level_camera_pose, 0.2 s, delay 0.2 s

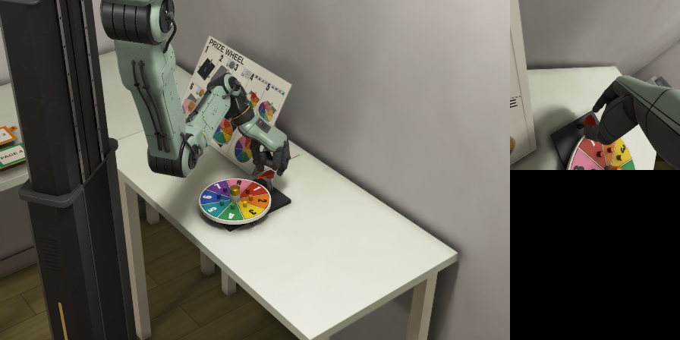R 39 1277 1876, 0 100 0, 94 0 -35, 20, tips 20 29 149, 20 84 151, 8 52 90, -14 48 80. Base. Camera 1367, 0 56 83, 100 0 0
R510819719500600500594500465020t500500500i500500500m500500500r500500500 B500500500

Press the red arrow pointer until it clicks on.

R510822719500600500594500465020i499500500
